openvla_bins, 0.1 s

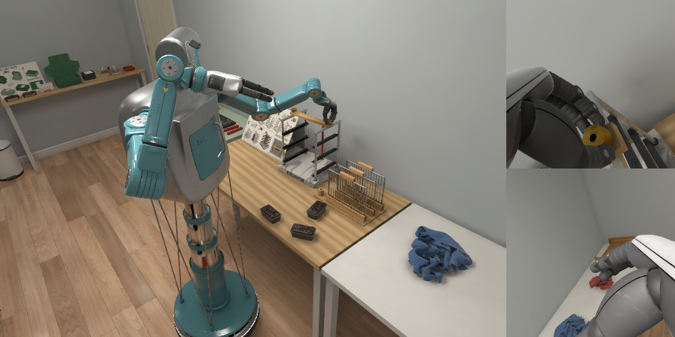R 0 -210 955, 67 6 74, 69 32 -65, 96, tips 15 -12 123, 21 106 124, 4 106 125. L 375 -238 1753, 8 85 52, -72 41 -56, 21, tips 17 -29 124, 24 -64 124, 6 -66 125. Base. Camera 1871, -8 -85 -52

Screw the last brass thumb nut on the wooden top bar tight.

128 128 128 128 128 128 255 128 128 128 128 128 128 128 128 128 128 127 128 132 164 150 17 128 128 128 128 128 128 128 128 128 128 128 128
